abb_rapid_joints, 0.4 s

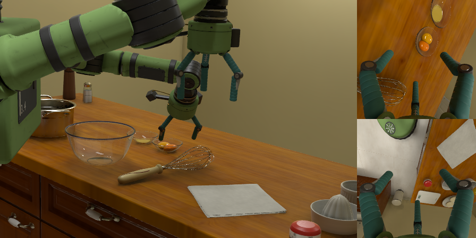R joints 112 6 -88 75 -70 100 -109, 464 33 1207, 0 0 -100, 0 100 0, 102. L joints 58 71 -64 83 50 -98 23, 431 589 986, -12 53 -84, -20 81 54, 102. Torso joints 806. Camera 362 -1074 1433, 4 97 -24, 100 -3 5
T_ROB_R: MoveAbsJ [112.0,5.9,-87.6,74.9,-69.8,99.9,-108.8], vmax, fine, tool0;
T_ROB_R: g_MoveTo 101.9;
T_ROB_L: MoveAbsJ [58.3,70.8,-64.3,82.8,50.4,-97.6,23.5], vmax, fine, tool0;
T_ROB_L: g_MoveTo 102.0;
Set_torso [806.4];

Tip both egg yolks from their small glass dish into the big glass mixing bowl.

T_ROB_R: g_MoveTo 102.0;
T_ROB_L: MoveAbsJ [56.6,70.3,-64.8,79.8,49.8,-94.4,22.7], vmax, fine, tool0;
T_ROB_L: g_MoveTo 44.4;
